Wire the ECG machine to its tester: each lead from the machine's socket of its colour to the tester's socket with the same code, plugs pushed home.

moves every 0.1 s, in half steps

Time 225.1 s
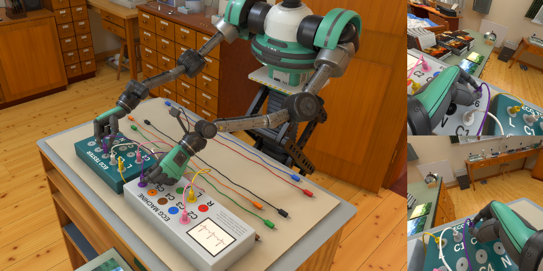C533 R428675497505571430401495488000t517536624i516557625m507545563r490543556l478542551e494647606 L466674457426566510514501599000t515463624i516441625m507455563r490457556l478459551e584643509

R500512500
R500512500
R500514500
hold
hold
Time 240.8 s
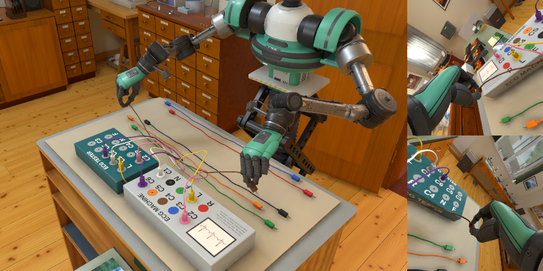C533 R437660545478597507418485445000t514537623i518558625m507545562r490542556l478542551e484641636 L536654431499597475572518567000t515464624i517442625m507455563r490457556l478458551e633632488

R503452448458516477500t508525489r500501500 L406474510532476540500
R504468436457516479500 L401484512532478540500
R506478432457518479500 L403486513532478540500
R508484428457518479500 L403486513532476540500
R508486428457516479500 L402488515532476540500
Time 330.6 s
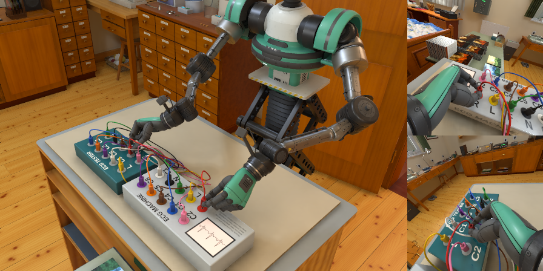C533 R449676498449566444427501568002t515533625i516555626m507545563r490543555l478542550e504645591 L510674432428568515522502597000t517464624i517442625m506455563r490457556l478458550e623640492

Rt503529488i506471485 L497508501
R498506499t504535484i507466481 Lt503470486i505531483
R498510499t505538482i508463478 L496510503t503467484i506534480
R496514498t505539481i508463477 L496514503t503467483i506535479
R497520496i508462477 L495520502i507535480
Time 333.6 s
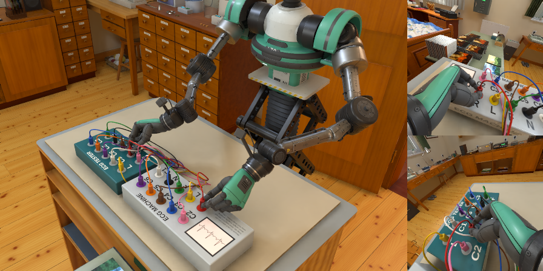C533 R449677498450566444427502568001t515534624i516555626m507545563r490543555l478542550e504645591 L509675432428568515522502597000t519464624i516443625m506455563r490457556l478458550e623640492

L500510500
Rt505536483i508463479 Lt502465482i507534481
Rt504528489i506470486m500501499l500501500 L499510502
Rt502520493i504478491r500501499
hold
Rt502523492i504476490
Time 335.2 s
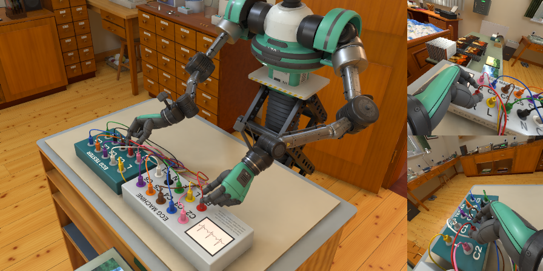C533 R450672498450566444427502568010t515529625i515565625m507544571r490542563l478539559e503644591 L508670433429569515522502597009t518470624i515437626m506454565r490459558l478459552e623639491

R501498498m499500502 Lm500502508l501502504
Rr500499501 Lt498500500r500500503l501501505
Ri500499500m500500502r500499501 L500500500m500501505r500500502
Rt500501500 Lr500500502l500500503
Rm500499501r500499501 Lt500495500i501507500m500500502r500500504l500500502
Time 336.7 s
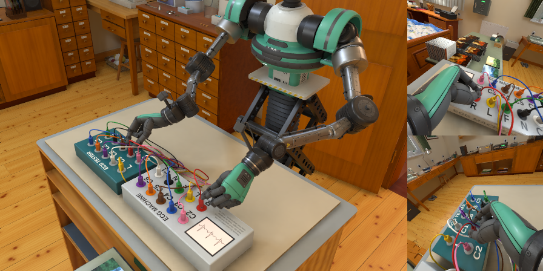C533 R450672497450566444427502568008t515530625i516564625m506543574r490540566l478539560e503644590 L508671432428568515522502597000t516461624i517452625m507457572r490460564l479460558e622639491

L502530501t500491497i502509496m500500497r500500497l500500498
R498502499 L502538501t499490497i502510496m500500497l500500498
L502548505t499489496i502511495m500500497r500499497l500499498
L502548505t499487496i502512495m500500497l501499498
L502548501t499486495i502514494m500500497r500499498l501499498
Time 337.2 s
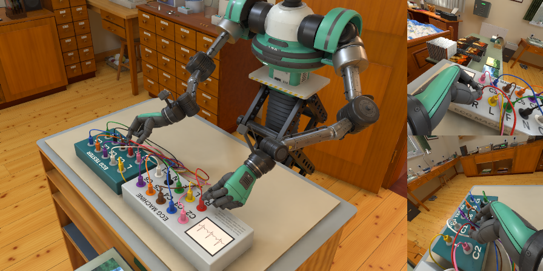C533 R450672498449566444427502568008t515530625i516564625m506543574r490540566l478539560e503644590 L510672433427567514522503598000t522460624i523451625m507457567r490459560l479460554e623640492

L499544497t497486495i500515493r500499498l500499498
L492538494t494486495m500499498r500499498
L489536499i502516493m500499498r500499498l500499498
L488538506m500499498r499499498e490502502
L490538506
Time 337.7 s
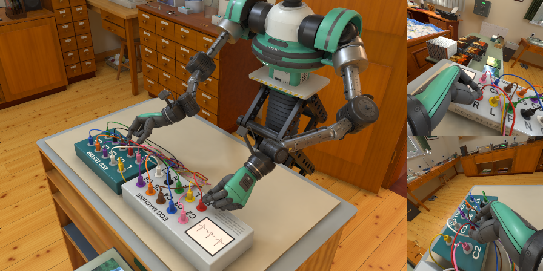C533 R451672498449566444427501568008t515530625i516564625m506543574r490540566l478539560e503644590 L510673432427567514522503598000t519461625i518452625m507455564r490458557l478458552e622640492

L493536505l500500499
L495536506r500499499
hold
L493536505
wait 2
L491526505t497487495i501513494r500500501l500500501
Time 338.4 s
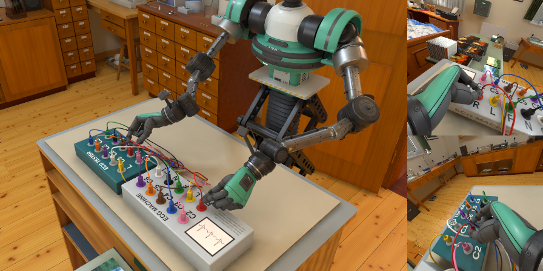C533 R450672498449566444427501568008t515530625i516564625m506543574r490540566l478539560e503644591 L510673432427567514522503598000t519461625i518452625m507455563r490457556l478458551e623640492

L490518506t497496498i500502499m500501504r500501502l500500503
L488506506t496506499i498491500m500500506r500501505l501502506
L488494507t497509500i496485501m500502508r500502505l501502507
L495486506i497483500m500501507
L506478501t500506501i497485500m500500505r500500502l501501503
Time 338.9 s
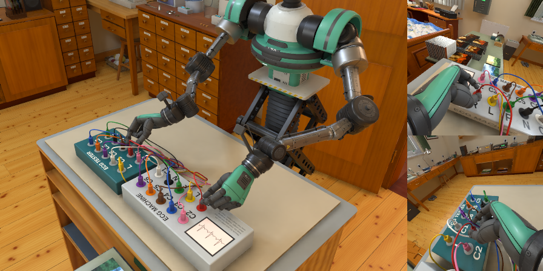C533 R450672498450566444427502568008t515530625i516564625m506543574r490540566l478539560e503644591 L508672433429569515522502597006t515469624i517439625m507457572r490459562l479460558e623639491

L520474496i498496500r500500502l500500501
L524476496i499501501r500500502l500500501
L520484496r500500502
L510490498t500499500r500500502
Lt500499500
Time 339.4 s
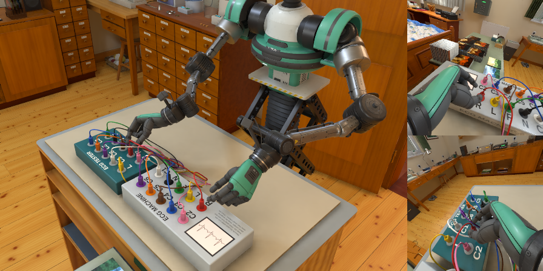C533 R450672497450566444427501568008t515530625i516564625m506543574r490540566l478539560e503644591 L513667432429569515522502597010t515471625i515435626m507456574r490459565l478461560e627637490

Lr500501501
hold
hold
R507488508500496500500 L495498497
R513478515500490500500 L488496492
R512474517502482501500 L484494488
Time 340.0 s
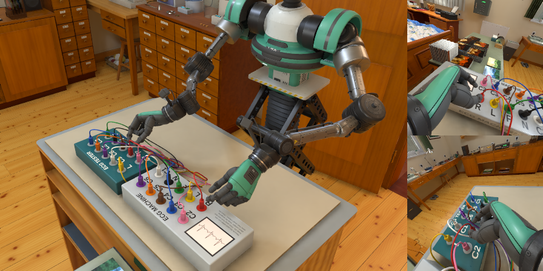C533 R451670499451566443425501566008t515530625i516564625m506543574r490540566l478539560e501645594 L512666431429568515522502597009t515470625i515436626m507456574r490460566l478461560e626637490

R510478511503472499500 L481494484
R510478503503466499500 L478494485
R510478498503466499500e471498542 L479496483
R509478491502466501500 L479494483501500498500
R509480486502466501500 L479494483
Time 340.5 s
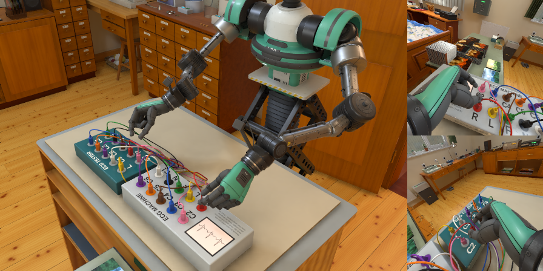C533 R454664499469568433409500542008t515530625i516564625m506543574r490540566l478539560e495646604 L507665426429569516523501597009t515470625i515436626m507456574r490460566l478461560e618636490

R508484484503466499500 L481494484
R504488482503466499500 L480494486
R502496481503468499500 L481492484
R502504483500470500500 L480492486501500498500
R500512487500476500500 L486496489
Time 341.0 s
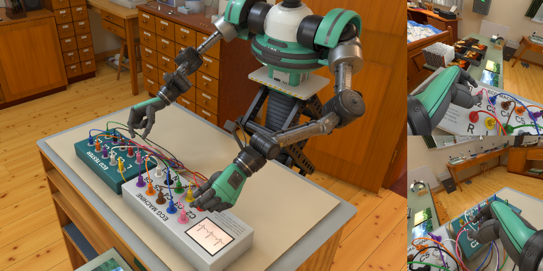C533 R457662494490569428401500513008t515530625i516564625m506543574r490540566l478539560e491645609 L501663422430569516523500597009t515470625i515436626m507456574r490460566l478461560e609633490

R499516493500484500500 L490498493
R499514497 L494498495
R501508498500498500500
R501504498e496494498
L500498500
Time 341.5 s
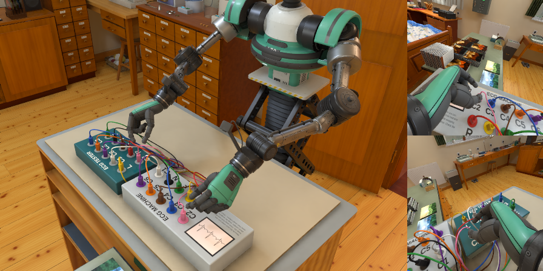C533 R457665493496569428400500506008t515530625i516564625m506543574r490540566l478539560e491645610 L500663421430570516523500597009t515470625i515436626m507456574r490460566l478461560e606632490

hold
hold
R502508496 L496508500
R502518492 L493518501
R499526488 L490526502
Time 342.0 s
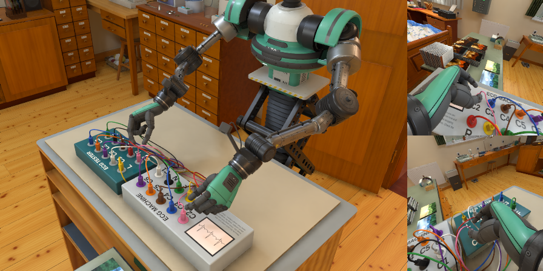C533 R457667492496569428400500506008t515530625i516564625m506543574r490540566l478539560e491645610 L499665421430569516523500597009t515470625i515436626m507456574r490460566l478461560e605632490

R497528488 L488528501
R498524490 L490524502
R501518494 L492516503
R502510496 L497510501
R501504498 L498504499
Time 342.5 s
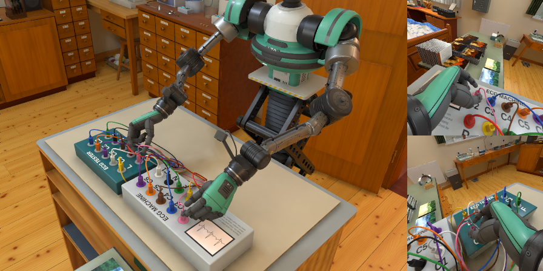C533 R457673489496569428400500506008t515530625i516564625m506543574r490540566l478539560e493646607 L497670422430569516523500597009t515470625i515436626m507456574r490460566l478461560e601633492

R500502500 L498502499
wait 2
R500500500
Rm500501500
hold
Rt500503500i500499500 Lt500497500i501504500
Rt500506500i500496501 Lt500495500i501506500
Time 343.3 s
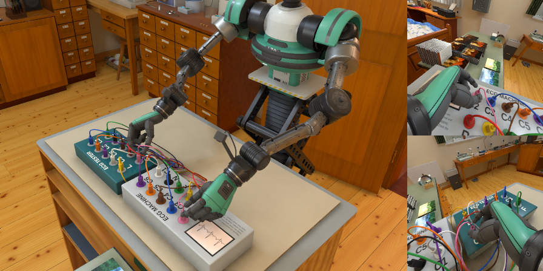C533 R457673489496569428400499506008t515531625i516564625m506544574r490540566l478539560e493646607 L496671422430569516523500597008t515470625i515436626m507456574r490460566l478461560e601633492

Ri500496500 Lt500495500i501507500
Rt500505500i500495500 L502500501t499495500i500507500
Rt500505500i501493500m500499500 Lt499495500i500506500
Rt500505500 L500500500t500495500i501507499
Rt500505500i501493500 Lt500495500i500503499
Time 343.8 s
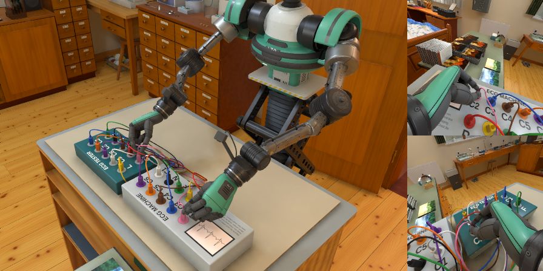C533 R457673489496569428400499506000t515539625i516557626m506543574r490540566l478539560e493646607 L497671421430570516523500597000t515462625i516446626m507456574r490460566l478461560e601633492

R500502500t500506500i501492499 Lt500499499i500504499
Rt500505498 Lt501494498i502508498m500500499r500500499l501500499
Rt500510496i501488496m500500498r500501498l500500498 Lt501493497i502510497m500500497r500500497l501500497
Rt500511496m500500497r500500497 Lt501494498
Rm500500497r500500497l501500497 L499502502m500500497r500500497l500500497
